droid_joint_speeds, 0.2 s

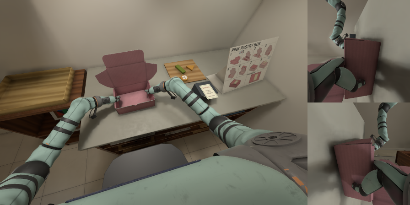R joints 26 27 -22 92 81 -61 -72, 530 -114 848, 63 14 -76, -11 99 9, 12, tips 12 30 102, 17 54 105, 4 54 105. L joints 26 33 -28 89 92 -49 -81, 525 115 839, 62 -22 -75, 11 97 -20, 4, tips 12 -32 103, 17 -48 103, 4 -47 105. Torso joints 283. Base. Head -14 53. Camera 106 -18 1397, 51 -15 -85, -25 -97 2

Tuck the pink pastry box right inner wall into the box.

[-0.01, -0.01, 0.00, -0.02, 0.00, 0.02, -0.03, 1.00, 0.000, 0.000, 0.000, 0.000, 0.000, 0.000, 0.000, 0.000, 0.000, 0.00, 0.00, 0.00, 0.00, 0.00, 0.00, 0.00, 1.00, 0.000, 0.000, 0.000, 0.000, 0.000, 0.000, 0.000, 0.000, 0.000, 0.000, 0.000, 0.000, 0.00, 0.00, 0.00]
